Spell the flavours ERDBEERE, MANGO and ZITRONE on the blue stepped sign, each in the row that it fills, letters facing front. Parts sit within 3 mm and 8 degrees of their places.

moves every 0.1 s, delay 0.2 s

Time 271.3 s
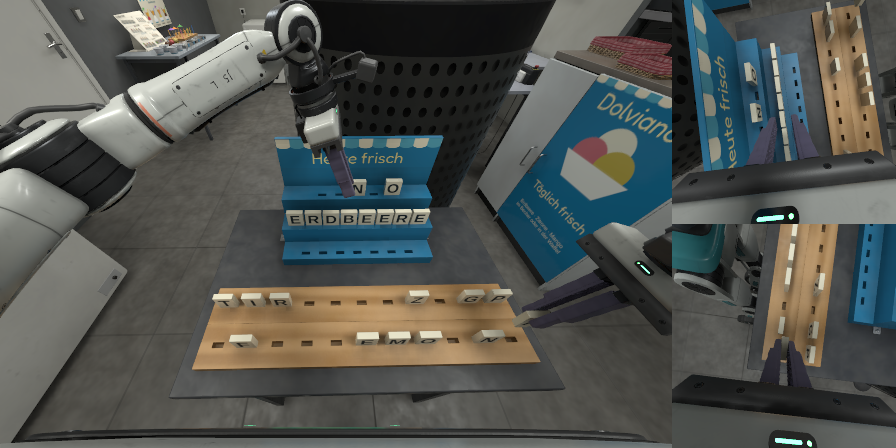C548 R582597286469595500499500600011e637531219 L506578342531595502502501400028e425537302 E500548

R457488534 L478521457
R458489533e481515562 L477521457
R458489533e477510557 L477521457
R458489533e472506555 L478521456
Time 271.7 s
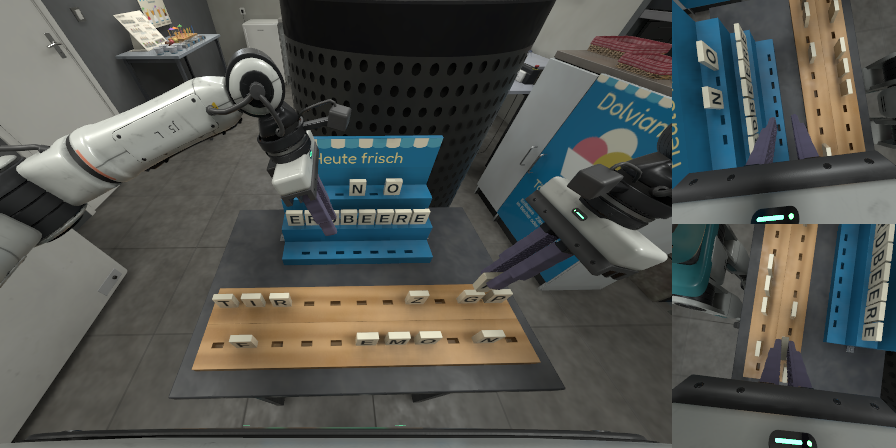C548 R564589299469595499498501600011e635542246 L496587324531595502502501400028e408544296 E500548

R458489533e468504551 L479520459
R459489533e467500545 L481518464
R458489534 L485514471
R458490533 L490511478
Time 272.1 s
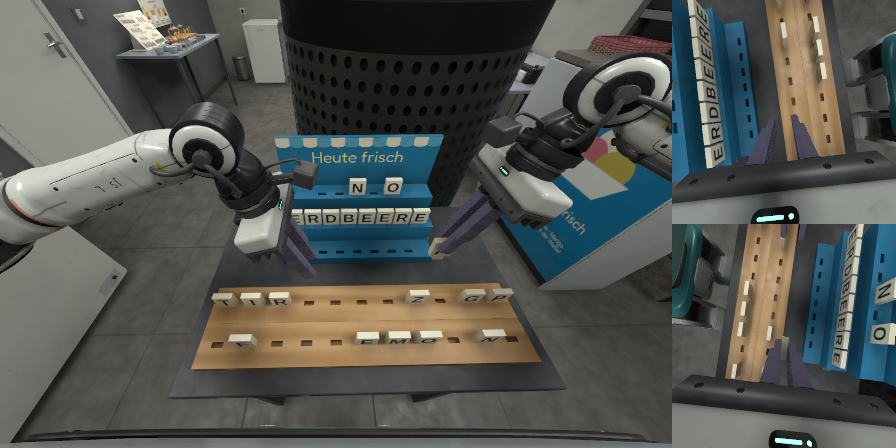C548 R546584314469595498498501600011e622544271 L486595305531595501502501400028e395550287 E500548

R458489533 L494506487
R459489533
R459489534
R459489534 L500500500
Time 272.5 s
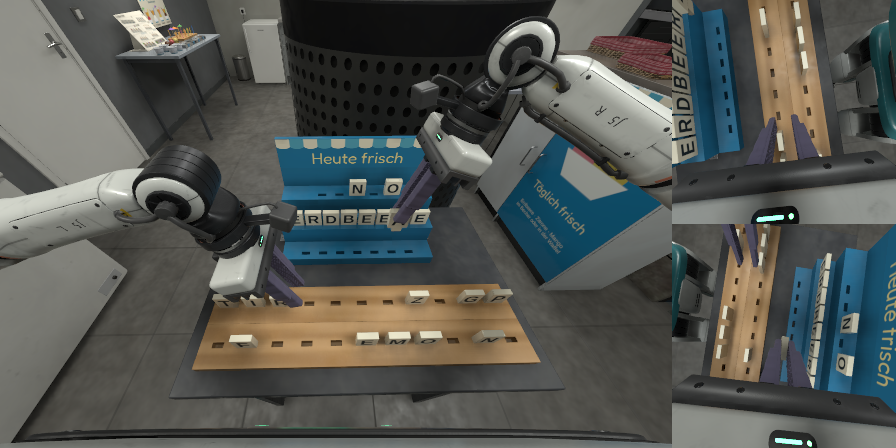C548 R528579328470595498498501600011e605543288 L482600296531595501502500400028e388552282 E500548

R460490535
R462492538
R471499541
R484509542
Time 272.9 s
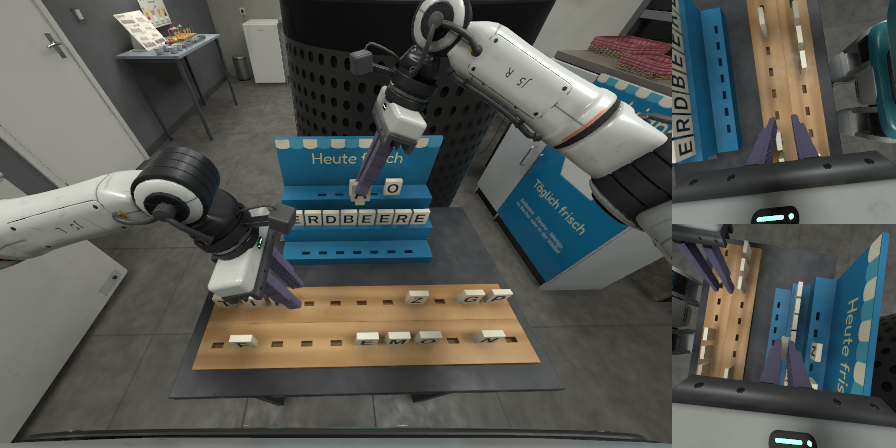C548 R510574342470595498498502600011e584537299 L481600295531595500502500400028e388552282 E500548

R495516534
R500521518
R502519507
R502512502501500500500
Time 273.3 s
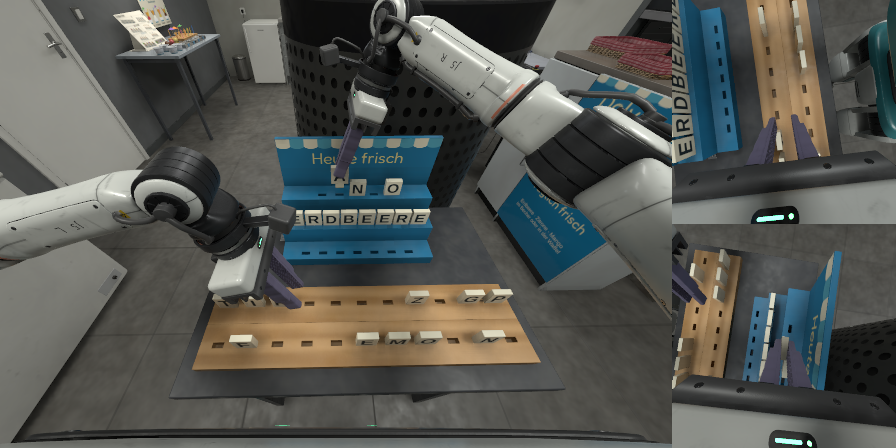C548 R501577358469595498498502600011e566533303 L481600295531595500501500400028e388552282 E500548

R501505501
hold
hold
hold
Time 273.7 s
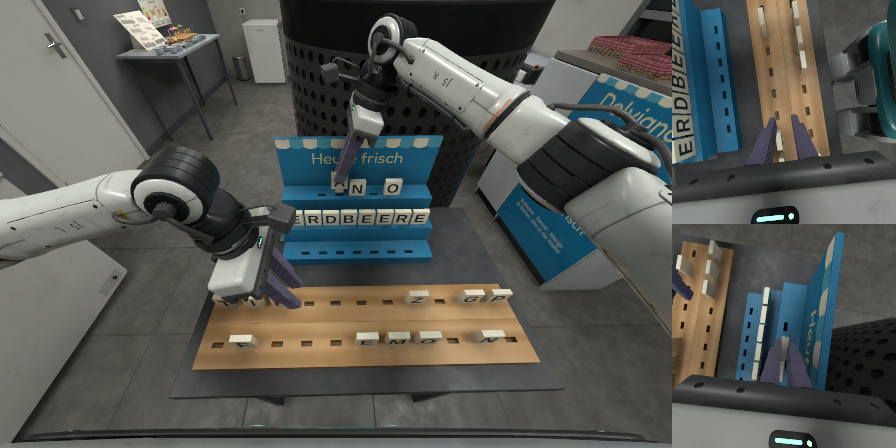C548 R501583360469595499498500600011e566536303 L481600295531595500501500400028e388552282 E500548

R500502500
R500504500
R501506500
R501508500
R500510500
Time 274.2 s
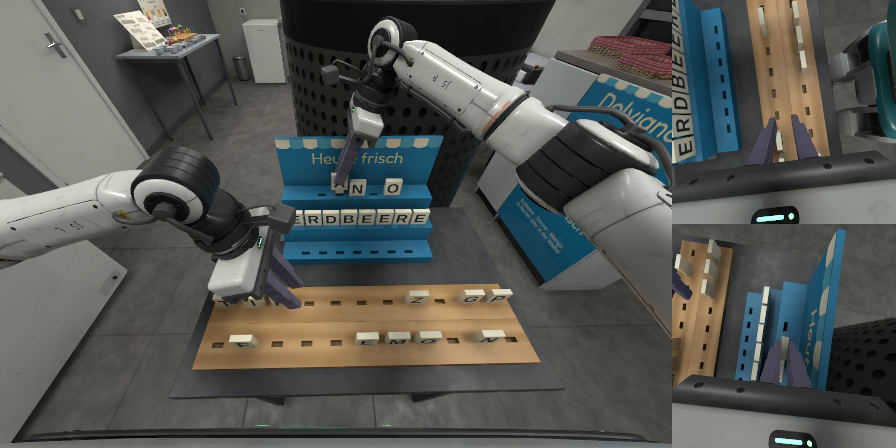C548 R501584360469595499498500600011e566537303 L481600295531595500501500400028e388552282 E500548

R500512500
R500508500
hold
hold
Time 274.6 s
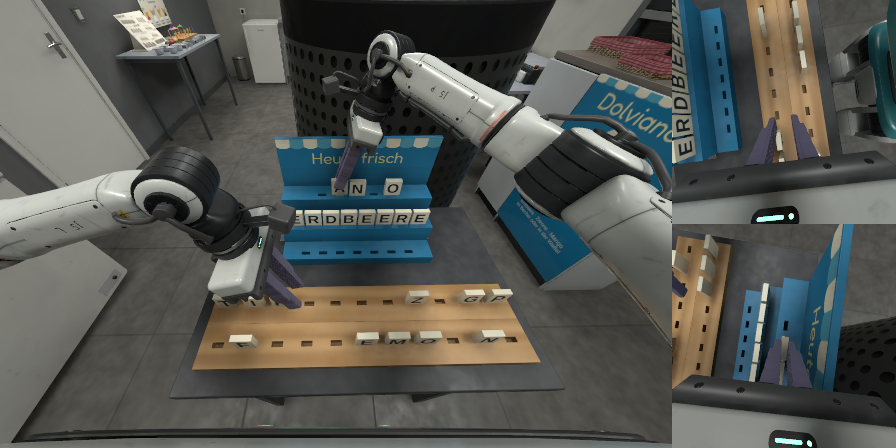C548 R501588360469595499498500600011e567539303 L481600295531595500501500400028e388552282 E500548

R500502500500500499517
hold
hold
hold
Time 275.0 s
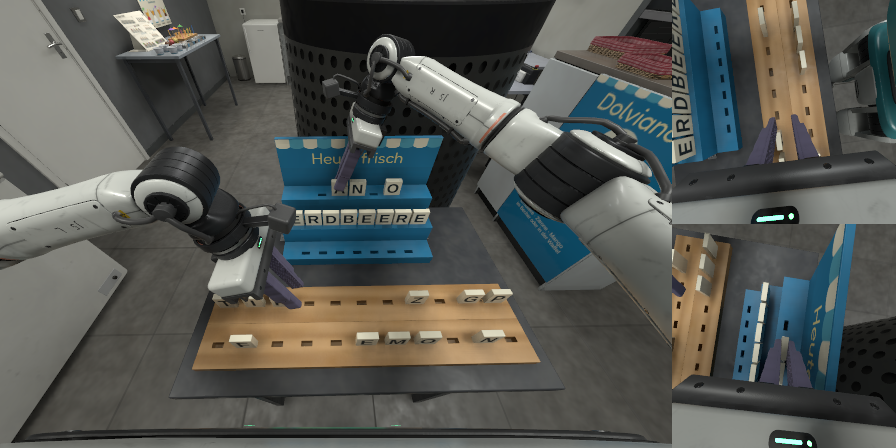C548 R501588360469595500498500600011e567539303 L481600295531595500501500400028e388552282 E500548

hold
hold
R500490500
R500473500
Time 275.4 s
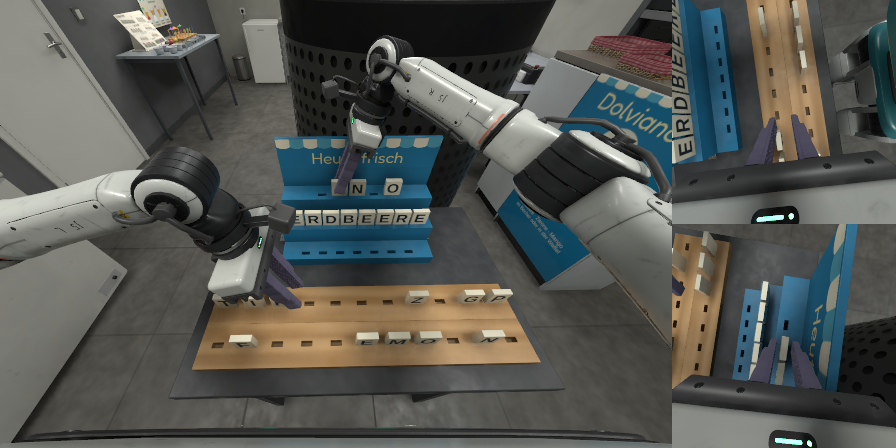C548 R501589360470595499498500600028e567539303 L481600295531595500501500400028e388552282 E500548

R507466492
R519472479
R530486469
R537500464
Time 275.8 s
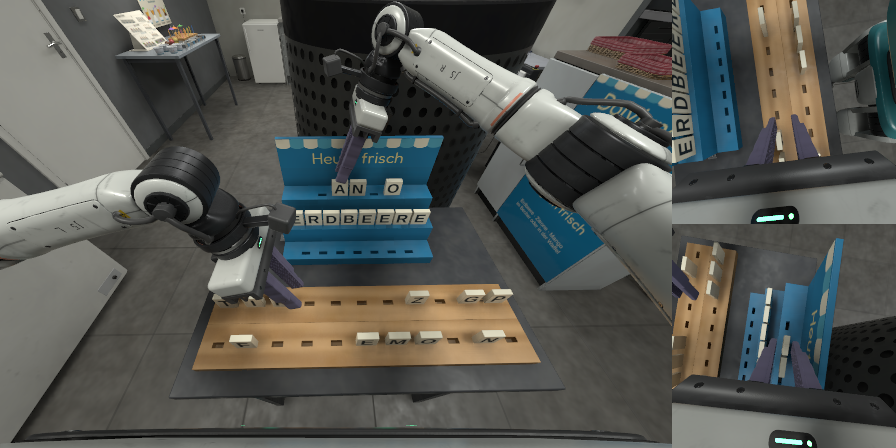C548 R504578358470595500498500600028e568535303 L482600295531595500501500400028e389552282 E500548

R539510463 L505500499
R541516465 L515501496
R541518467 L528501492
R542519467 L540501488
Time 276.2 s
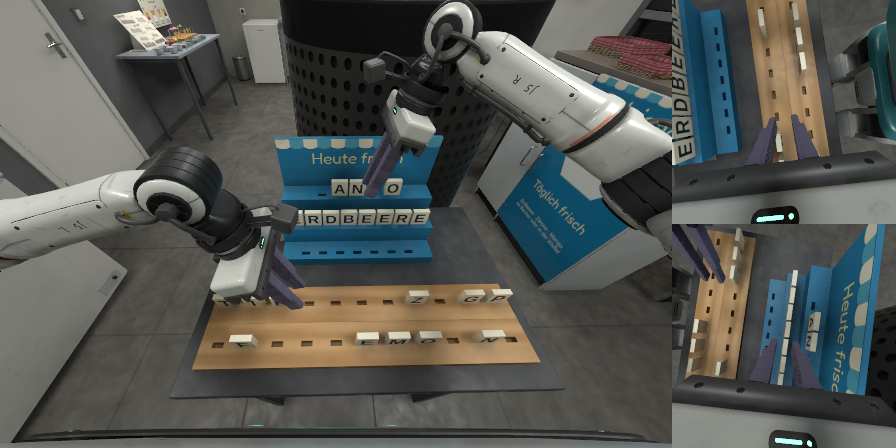C548 R519578343470595501499499600028e590539297 L483600295531595500502500400028e389552282 E500548

R542519467 L546501486
R541519467 L548501486
R541519467 L548501486
R541519467 L548501486
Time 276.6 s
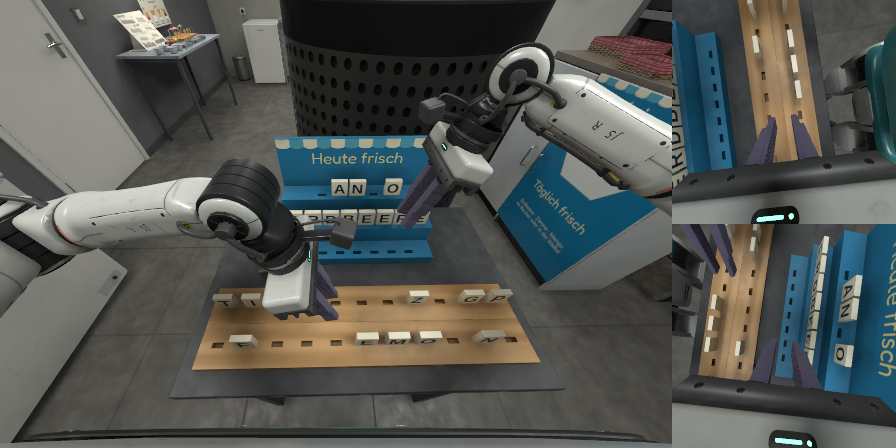C548 R537586329470595501499499600028e610545284 L501601290531595500501500400028e404554292 E500548

R541518468 L548504486
R541518468 L547509486
R540520468 L537517489
R539522469 L520527494
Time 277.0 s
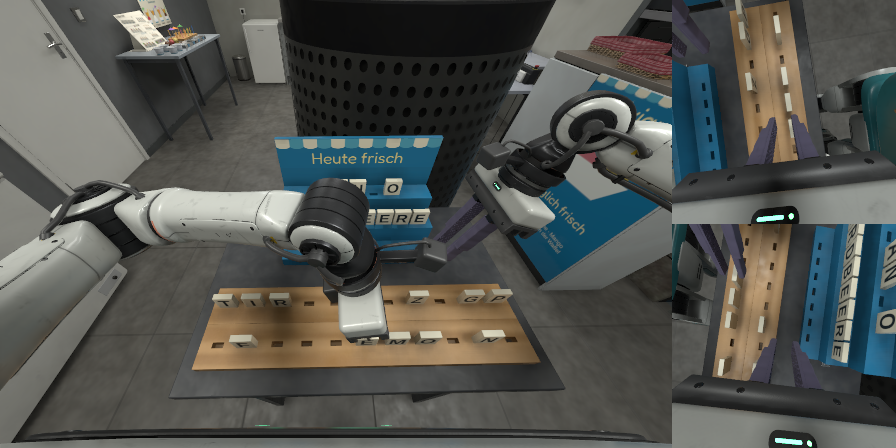C548 R555594315470595500499499600028e626547265 L522602284530595500501500400028e427555300 E500548

R531527475 L507529498
R519535485 L501524499
R509535493 L500515500
R503527498
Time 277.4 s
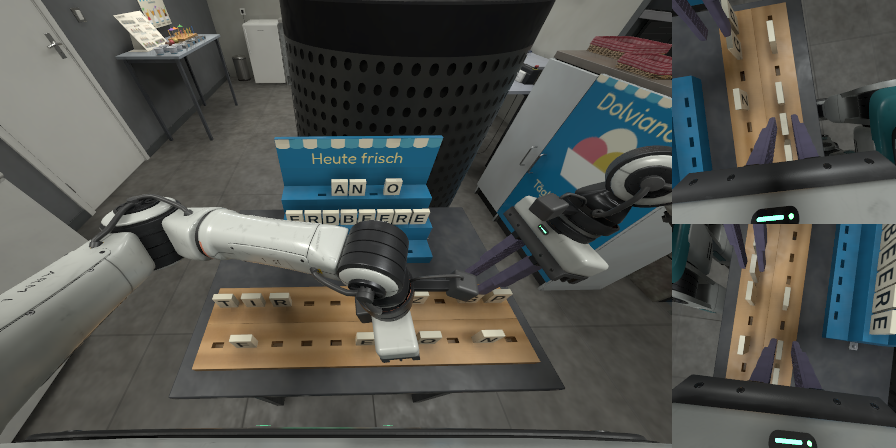C548 R570605303470595500498500600028e635543244 L530613281531595500502500400028e437560300 E500548

R501516500
R500507500500500500500 L499500500
hold
hold
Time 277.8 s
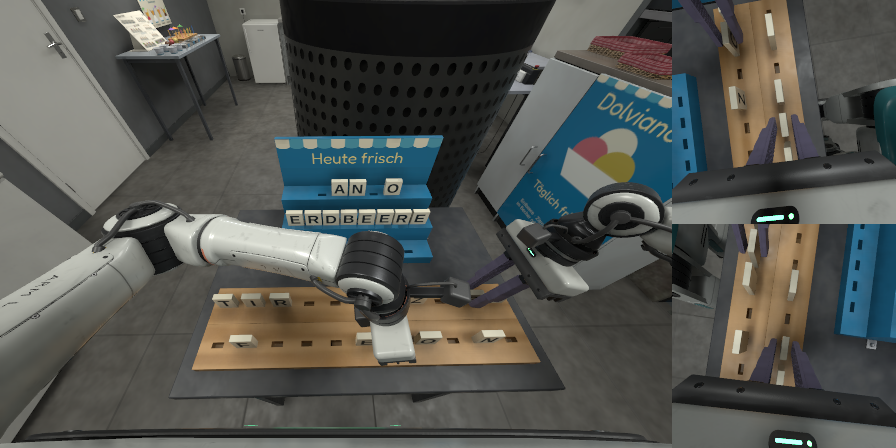C548 R571616302470595499498500600028e636544241 L530616281531595500501500400028e437562299 E500548

hold
R500500500500500500472 L500500500500500500472
hold
hold
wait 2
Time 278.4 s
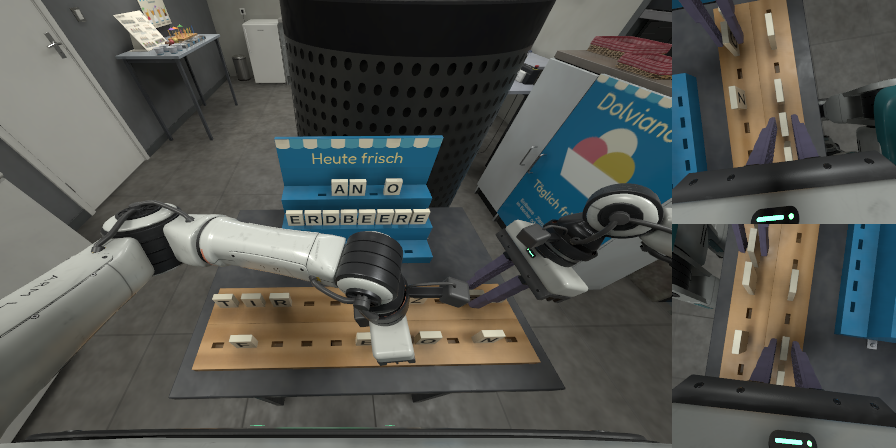C548 R571616302470595499498500600026e636545241 L530616281531595500501500400026e436562299 E500548

hold
L500499500
L500498500
R500499500 L500490500
R500497500 L500478500
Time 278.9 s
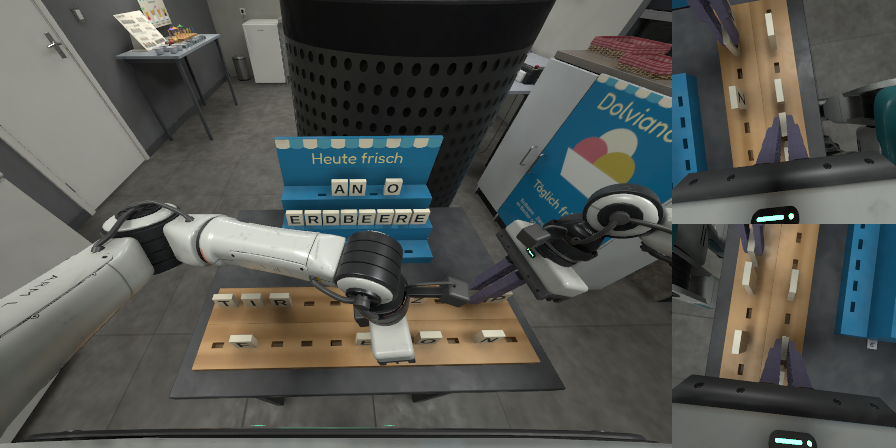C548 R571616302470595499498500600011e636545241 L530616281531595500502500400011e436562299 E500548

R500490500 L498467503
R500478500 L495458509
R497466503 L490458519
R492457508 L484465529
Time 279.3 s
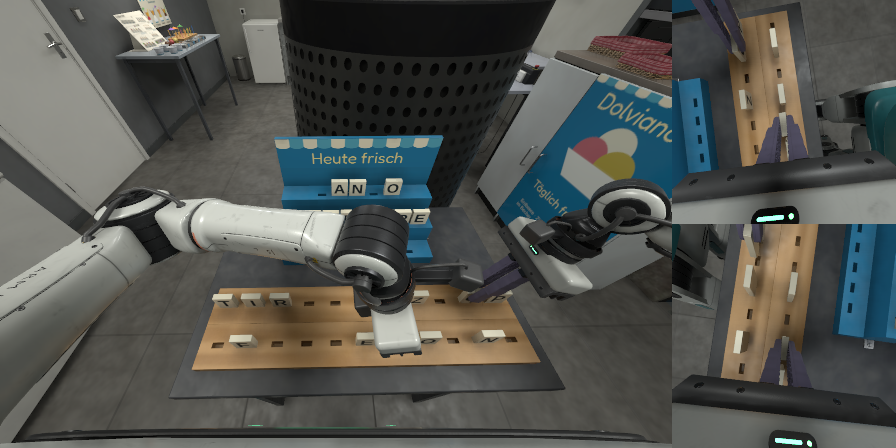C548 R571613302469595499498500600011e636544241 L529605282531595500501500400011e437557300 E500548

R484457516 L479473538
R476464524e488504539 L476480542
R469473531 L476484544
R466479534 L475486545
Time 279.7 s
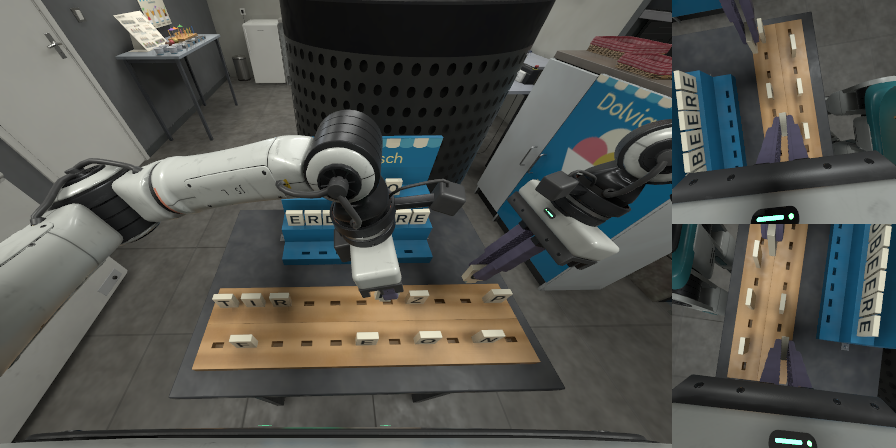C548 R566595307469595500498500600011e634544247 L521590296531595500501500400011e430549302 E500548

R464482536 L475486545
R464483536 L476485544
R464483536 L476485544
R464483536 L475485544
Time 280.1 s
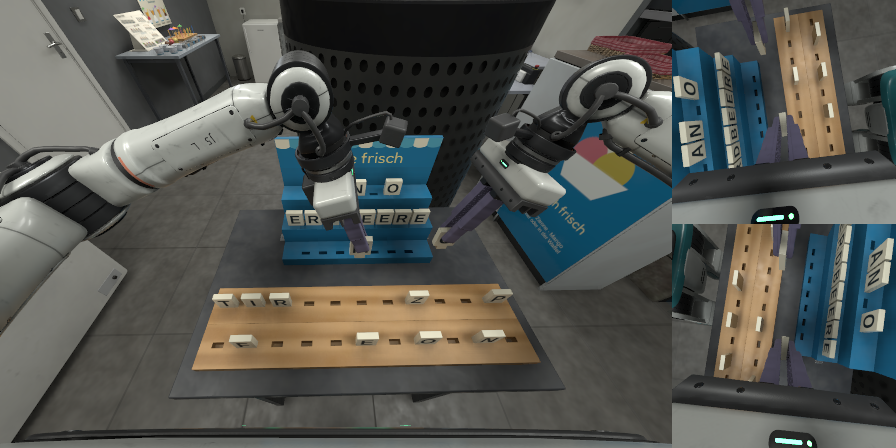C548 R551585322470595498498501600011e624545269 L511584315531595500501499400011e421545300 E500548

R464483536 L476485543
R464483536 L476485544
R466484537 L477487545
R468487540 L479490546
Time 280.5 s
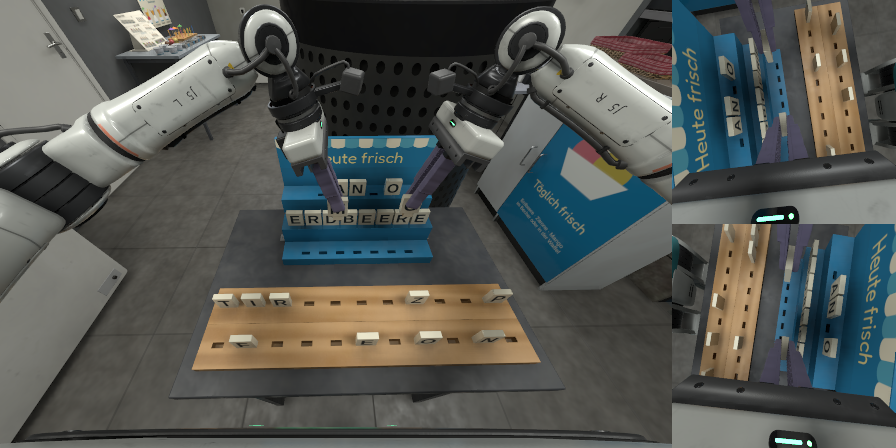C548 R536578337470595498498501600011e607543287 L500577334531595500501499400011e418541300 E500548

R476496541 L484498545
R488507541 L492508542
R497516532 L498517531
R500521518 L501521516
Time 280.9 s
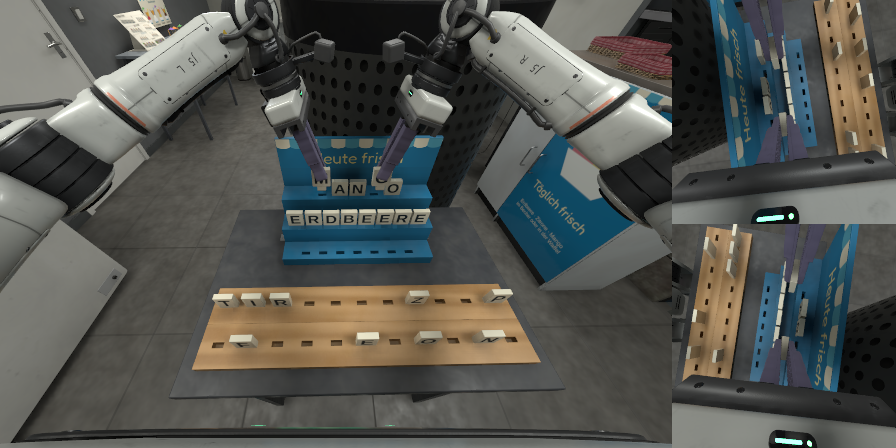C548 R524574354470595498498501600011e588536298 L492574354532595499501499400011e422536301 E500548

R501519506 L501518505
R501512501 L501511500
R501505500 L500505500
L500502500
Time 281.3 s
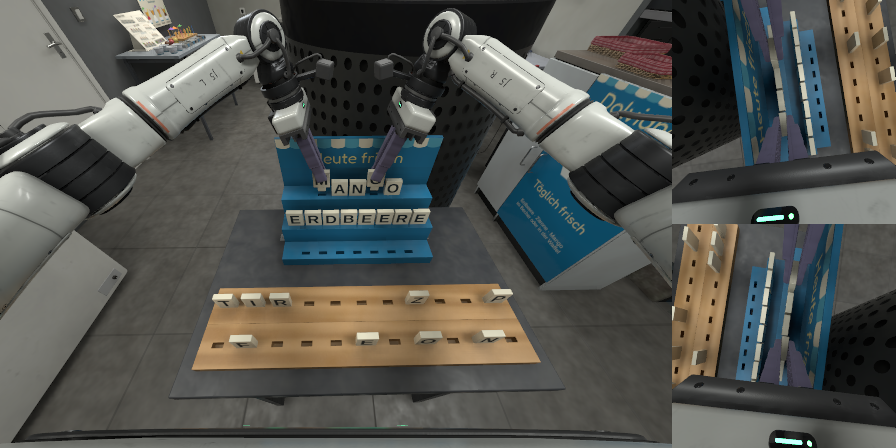C548 R523582361470595499498500600011e582538300 L492582360531595500501500400011e427537302 E500548

hold
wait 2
R501502500 L500502500
R501504500 L500504500
R500506500 L500506500
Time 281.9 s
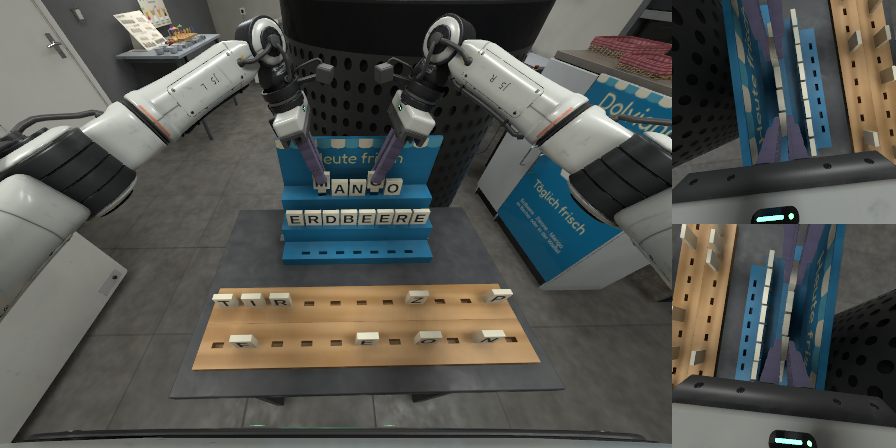C548 R523583361470595499498500600011e582539300 L492583360531595500501500400011e427538302 E500548

R500508500 L500508500
R500511500 L500511500
R500511500 L500512500
R500507500 L500507500
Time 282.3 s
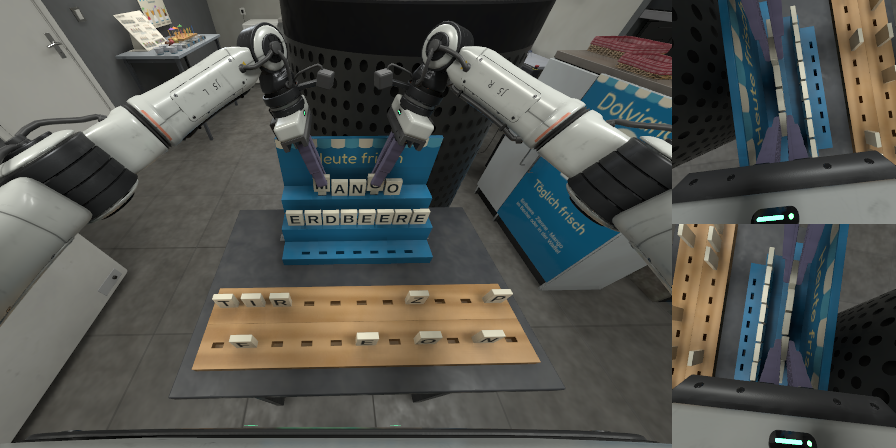C548 R523585361470595499498500600011e583540300 L492585360531595500501500400011e426539302 E500548

hold
hold
R500501500500500500517 L500501500500500500517
hold
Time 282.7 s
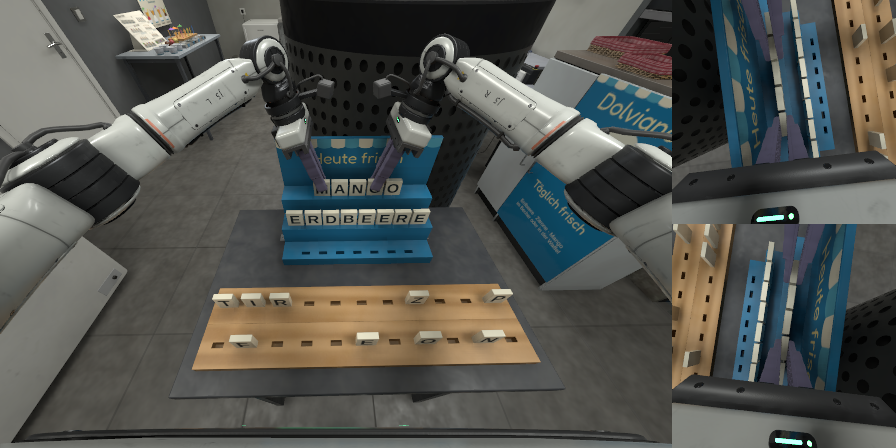C548 R523588361469595499498500600011e583542299 L492588360531595500501500400011e426541302 E500548

hold
hold
hold
hold
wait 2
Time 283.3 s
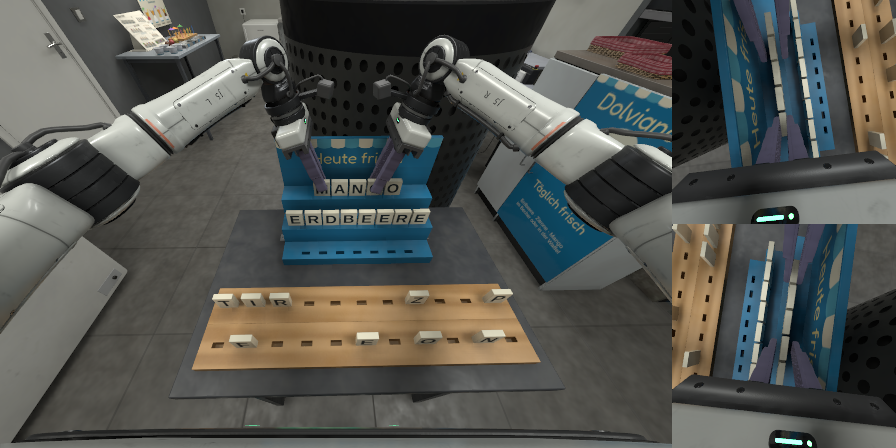C548 R523589361470595499498500600028e583542299 L492588360531595500501500400011e426541302 E500548

hold
hold
R500491500 L500491500
R500476500 L500476500
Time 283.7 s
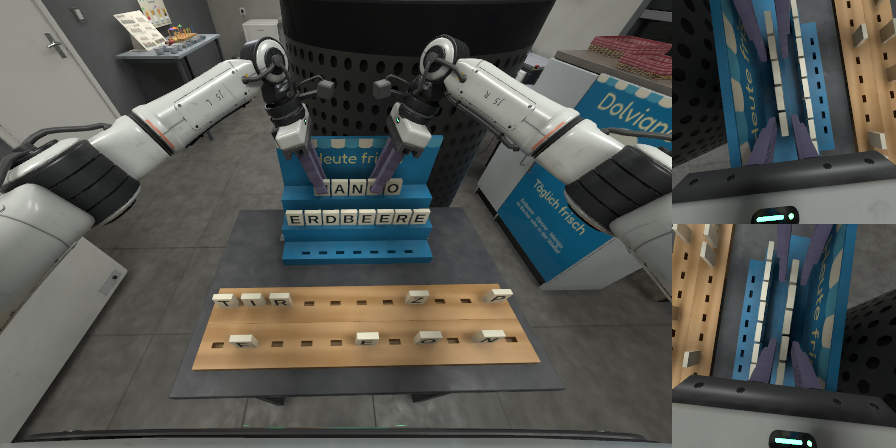C548 R523588361469595499498500600028e583542299 L492589360531595500501500400028e426541302 E500548

R499469491 L496468493
R497472476 L489472480
R496485463 L480484470
R494499455 L474498463
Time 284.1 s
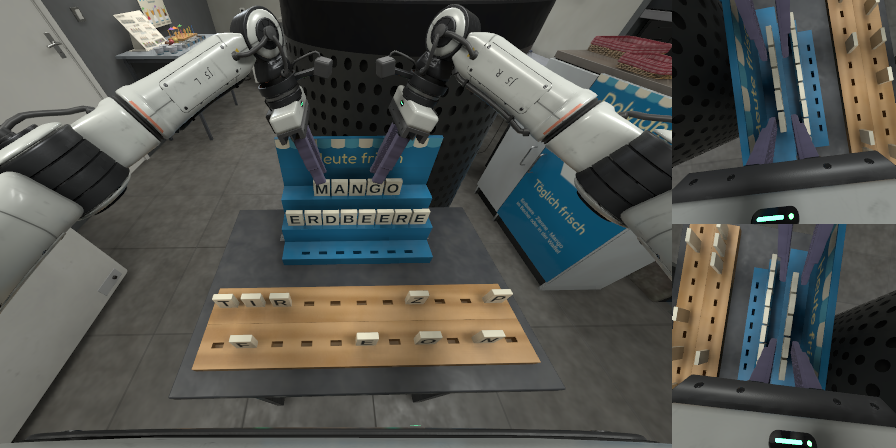C548 R523579358469595500498500600028e583538299 L490579358531595501502500400028e425537302 E500548

R493511452 L471509461
R493517451 L470515462
R494519451 L470519464
R494519452 L470520464
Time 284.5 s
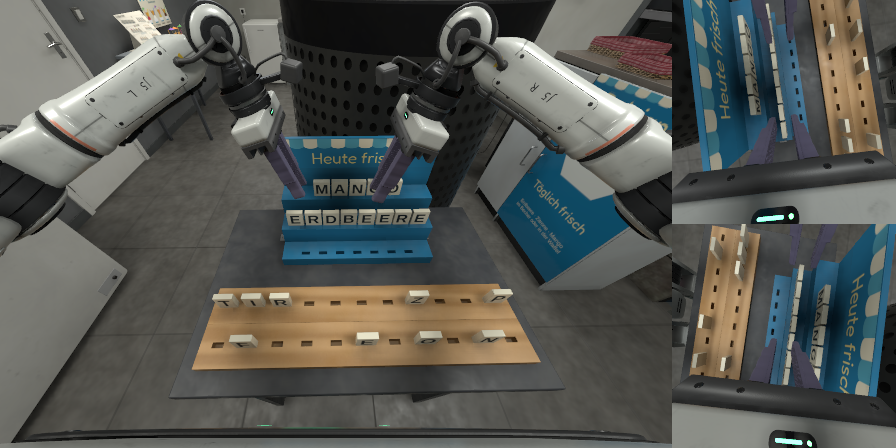C548 R520579339470595501499499600028e594541295 L479578342531595502502501400028e408540296 E500548

R494520452 L469520464
R493520451 L469520464
R494520451 L469520464
R494519452 L470520464
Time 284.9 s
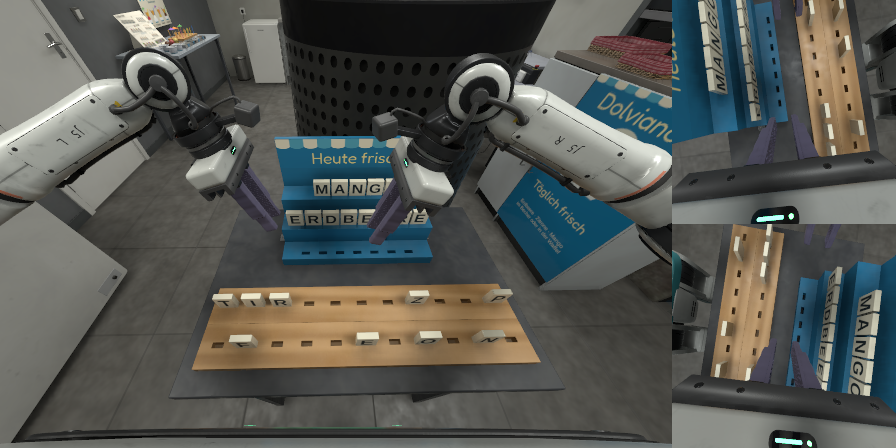C548 R518587318470595500499499600028e603547289 L466587327531595501502501400028e390546285 E500548

R494519452 L470520464
R493519452 L470520465
R494522454e503510495 L471523467
R495526459 L474528470
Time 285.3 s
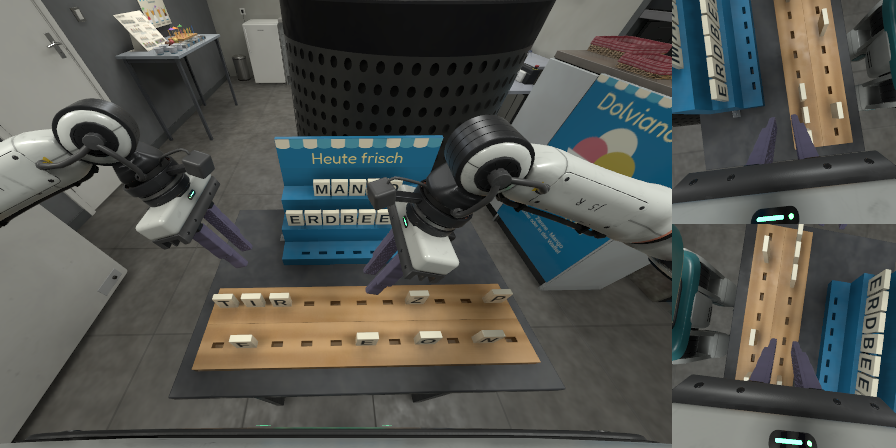C548 R515596297470595500499499600028e607552285 L453595311531595501502501400028e375549268 E500548

R496532470 L481533478
R498535484 L490535489
R499532495 L497532497
R500524499 L500524500
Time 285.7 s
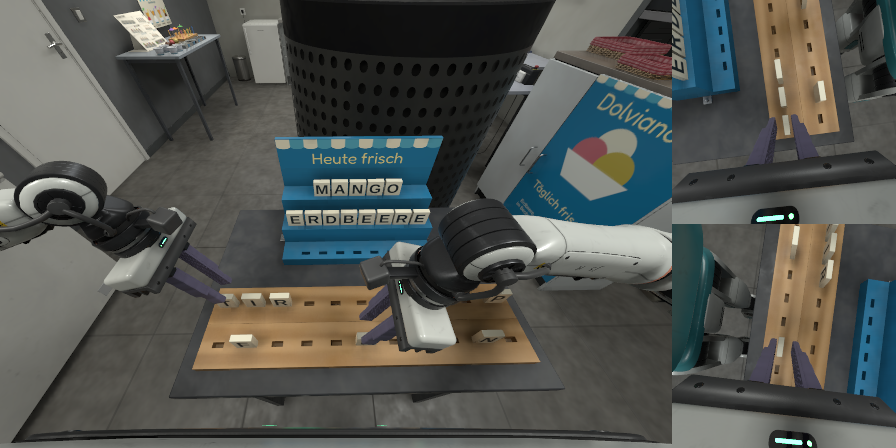C548 R513608282470595500498500600028e607558283 L443608300531595501501500400028e367547250 E500548

R500515500 L500514500
L500506500
hold
hold
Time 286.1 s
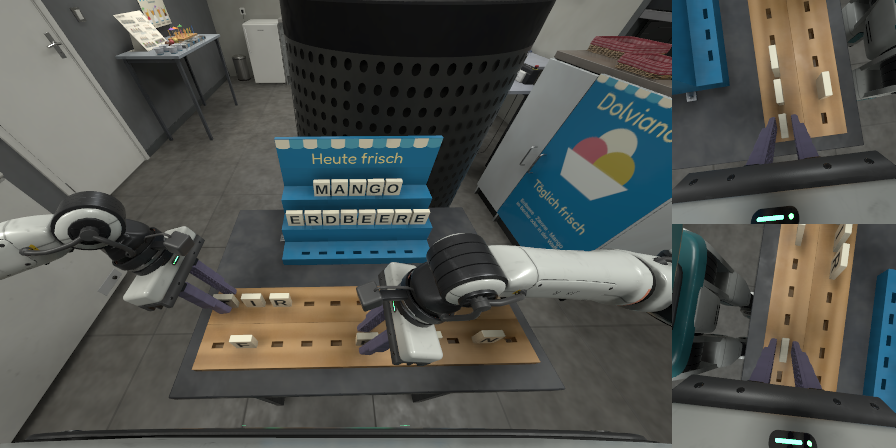C548 R513617281469595499498500600028e608564280 L443617299531595500501500400028e366550248 E500548

hold
R500500500500500500472 L500499500500500500472
hold
hold
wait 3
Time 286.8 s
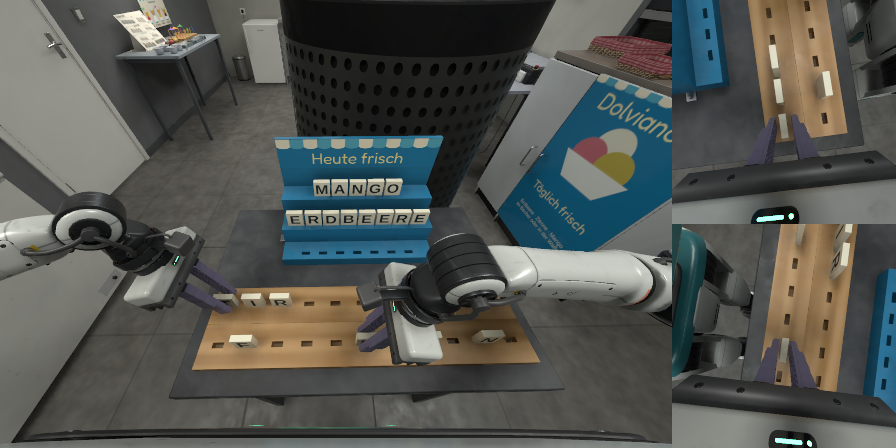C548 R513617281469595499498500600011e608564280 L443617299531595500501500400024e366550248 E500548

R500499500 L500499500
R500498500 L500498500
R500490500 L500490500
R500477500 L500478500
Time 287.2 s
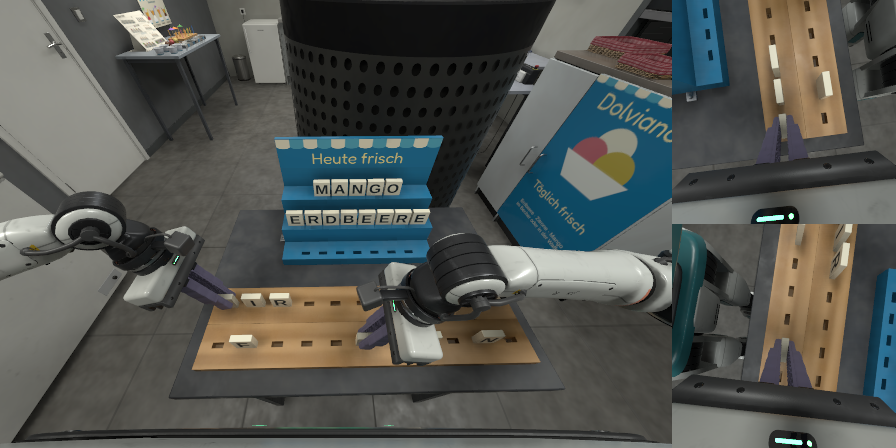C548 R513617281469595499498500600011e608564280 L443617299531595500501500400011e366550248 E500548

R504466505 L505466502
R510458513 L514458505
R518464523 L528464510
R527479534 L541479515
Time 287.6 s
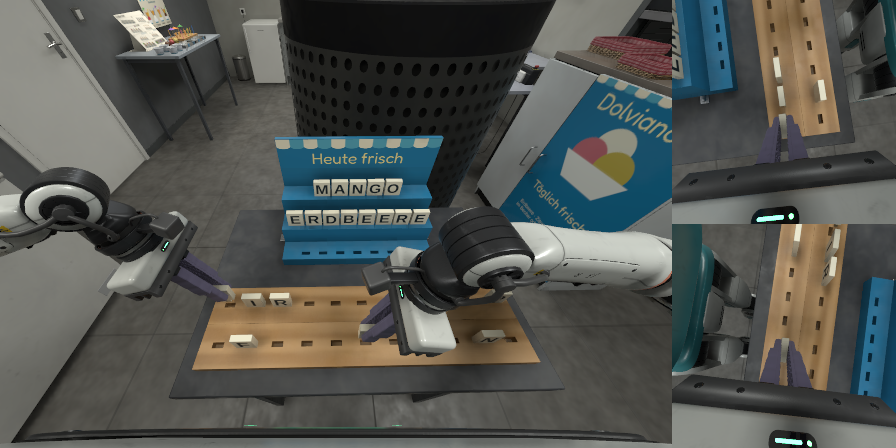C548 R514606282469595500498500600011e608560282 L444606300531595501502500400011e367548249 E500548

R532492541 L549491518
R534499543 L551498518
R534502543 L552501518
R534503544501501500500 L552502519
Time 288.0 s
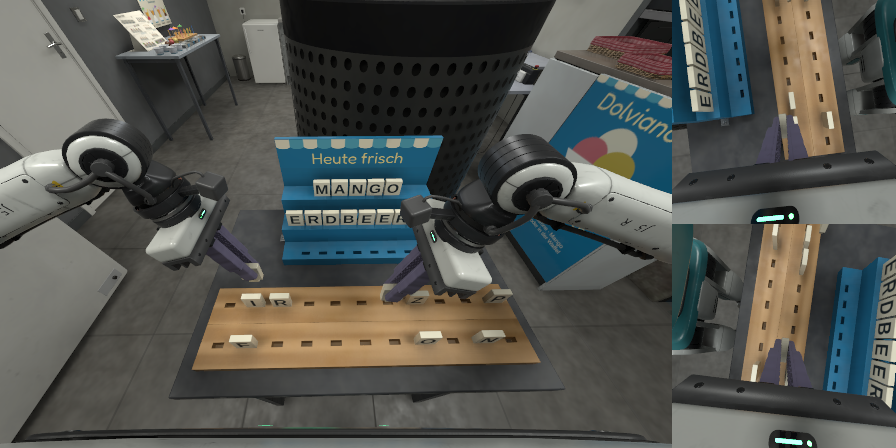C548 R526597297469595499498501600011e615552277 L462597306531595500501499400011e376552268 E500548

R533504544 L551502519e543502536
R531504546 L551502519
R523507546e494498508 L550502521
R511513544 L548503524
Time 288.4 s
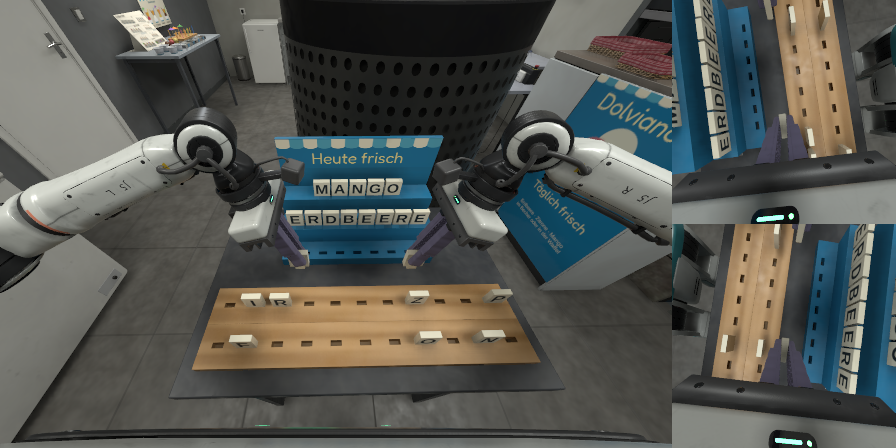C548 R541599317469595499499501600011e620551272 L485598315530595500501499400011e395554286 E500548

R503518533 L537507530
R500521517 L520514536
R499519506 L507519531
R499512501 L500522517
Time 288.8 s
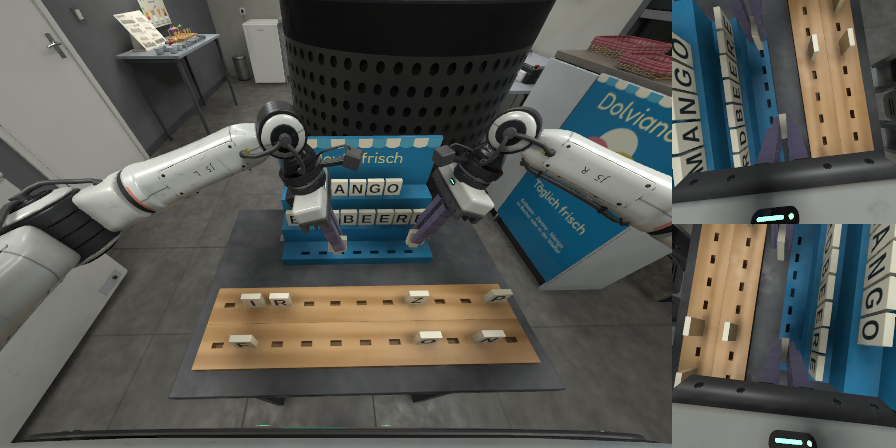C548 R545605333469595499499501600011e616552277 L503600326530595499501499400011e414554296 E500548

L499519507
R499501499 L498512502
R499500500 L499505501
hold
